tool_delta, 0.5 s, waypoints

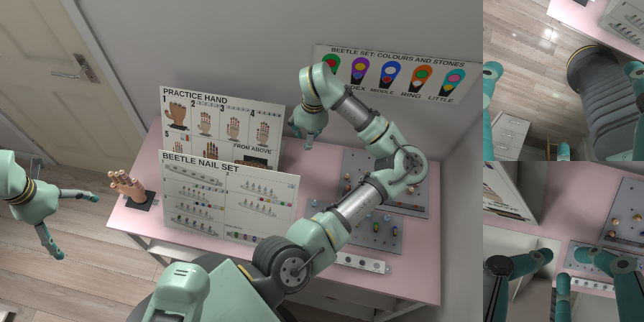R 116 887 571, -3 100 -1, 85 2 -53, 29, tips 0 -22 146, 20 12 147, -20 11 147. L -477 752 290, 0 100 0, 78 0 63, 142, tips 0 82 147, 71 -41 147, -71 -41 147. Base. Camera 1149, -7 87 49, 100 8 0

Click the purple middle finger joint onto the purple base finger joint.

R594689582497502467500t500500500i500500499m500500500 L500500500500500500500 B500500500
